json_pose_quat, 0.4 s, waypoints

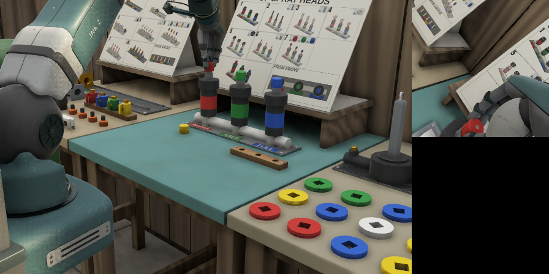R 770 166 180, 0 4 -100, 99 15 1, 16, tips 15 28 124, 24 58 126, 7 61 125. Base. Camera -337 -580 413, 78 53 -32, 57 -82 1
{"arm": {"position": [0.770, 0.166, 0.180], "rotation": [0.012, -0.650, -0.759, -0.017], "gripper": 0.016, "thumb": [0.015, 0.028, 0.124], "index": [0.024, 0.058, 0.126], "middle": [0.007, 0.061, 0.125]}, "base": [0.000, 0.000, 0.000]}

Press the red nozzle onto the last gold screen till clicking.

{"arm": {"position": [0.768, 0.166, 0.165], "gripper": 0.001, "thumb": [0.021, 0.071, 0.102], "index": [0.019, 0.034, 0.114], "middle": [0.005, 0.040, 0.114]}}
